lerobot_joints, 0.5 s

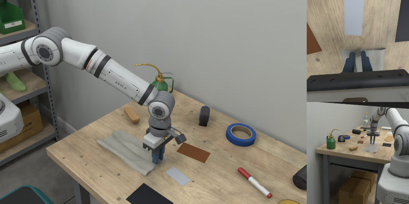R joints 65 60 57 0 63 23, 364 -643 26, -1 0 -100, -100 -4 1, 16. Torso joints 545. Camera -229 -1118 781, 63 54 -57, 67 -74 4
{"j1.pos": 64.6, "j2.pos": 59.9, "j3.pos": 56.9, "j4.pos": -0.3, "j5.pos": 63.4, "j6.pos": 23.0, "grip.pos": 14, "t1.pos": 544.9}

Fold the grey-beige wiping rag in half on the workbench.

{"j1.pos": 65.6, "j2.pos": 57.8, "j3.pos": 58.5, "j4.pos": 0.6, "j5.pos": 63.8, "j6.pos": 21.8, "grip.pos": 11, "t1.pos": 544.9}
